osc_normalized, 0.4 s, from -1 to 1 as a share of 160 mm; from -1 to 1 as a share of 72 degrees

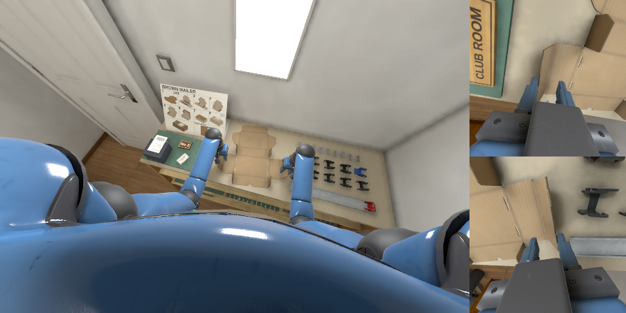R 462 -226 925, 0 10 -100, 2 -100 -10, 37. L 488 146 926, 0 -11 -99, 3 -99 11, 36. Base. Head 9 63. Camera 92 9 1751, 45 7 -89, 15 -99 0

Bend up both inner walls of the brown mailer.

[-0.011, 0.422, 0.205, 0.000, 0.000, 0.002, 0.22, 0.014, -0.417, 0.203, 0.000, 0.000, 0.000, 0.24, 0.000, 0.000, 0.000, 0.000, 0.000]
